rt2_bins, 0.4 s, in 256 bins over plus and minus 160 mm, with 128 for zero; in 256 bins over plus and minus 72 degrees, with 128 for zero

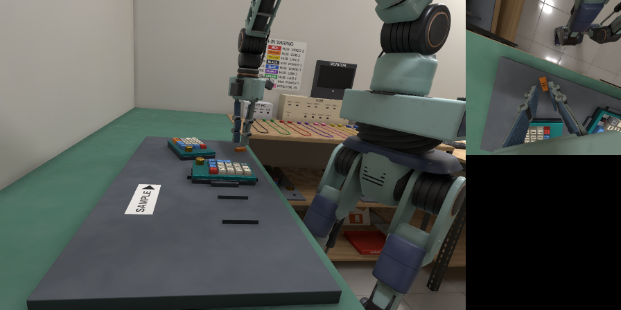R 284 -305 65, 1 0 -100, -21 98 0, 26. Camera 748 374 253, -52 -80 -29, -85 52 10

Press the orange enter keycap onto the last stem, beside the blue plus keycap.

0 126 129 117 128 128 127 255
